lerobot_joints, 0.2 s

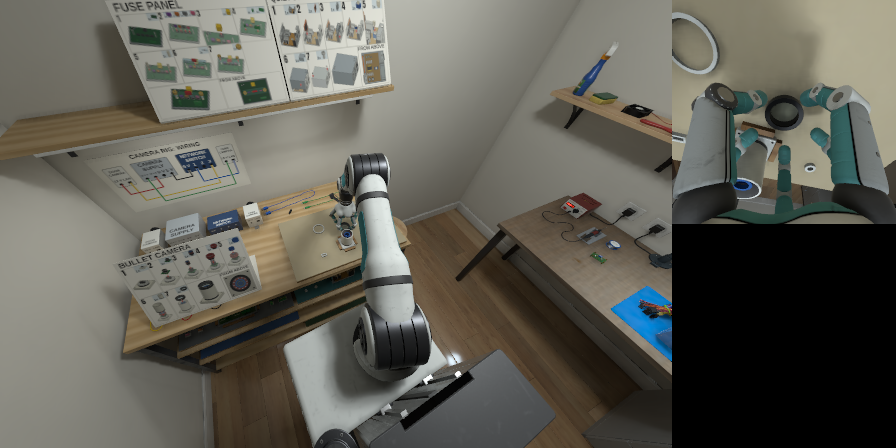R joints 21 64 76 0 41 108, 646 -219 64, -1 0 -100, -62 -78 0, 73, tips 0 -44 146, 42 -14 147, 26 36 147, -25 36 146, -42 -13 146. Torso joints 861. Base. Camera 12 151 952, 56 -28 -78, -45 -89 0
{"j1.pos": 20.6, "j2.pos": 63.7, "j3.pos": 75.8, "j4.pos": 0.1, "j5.pos": 40.8, "j6.pos": 107.9, "grip.pos": 46, "thumb_x.pos": 0.0, "thumb_y.pos": -44.4, "thumb_z.pos": 146.0, "index_x.pos": 41.9, "index_y.pos": -14.0, "index_z.pos": 146.7, "middle_x.pos": 26.2, "middle_y.pos": 36.2, "middle_z.pos": 146.9, "ring_x.pos": -25.5, "ring_y.pos": 36.3, "ring_z.pos": 146.1, "little_x.pos": -41.7, "little_y.pos": -13.1, "little_z.pos": 146.1, "t1.pos": 861.2, "forward.pos": 0.0, "left.pos": 0.0, "turn_left.pos": 0.0}

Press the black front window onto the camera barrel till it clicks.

{"j1.pos": 20.6, "j2.pos": 66.6, "j3.pos": 74.2, "j4.pos": 0.1, "j5.pos": 39.4, "j6.pos": 107.9, "grip.pos": 46, "thumb_x.pos": 0.0, "thumb_y.pos": -44.8, "thumb_z.pos": 146.0, "index_x.pos": 42.0, "index_y.pos": -14.1, "index_z.pos": 146.3, "middle_x.pos": 26.7, "middle_y.pos": 36.2, "middle_z.pos": 147.2, "ring_x.pos": -24.9, "ring_y.pos": 36.2, "ring_z.pos": 146.0, "little_x.pos": -42.2, "little_y.pos": -12.6, "little_z.pos": 146.1, "t1.pos": 861.3, "forward.pos": -0.1, "left.pos": 0.0, "turn_left.pos": 0.0}
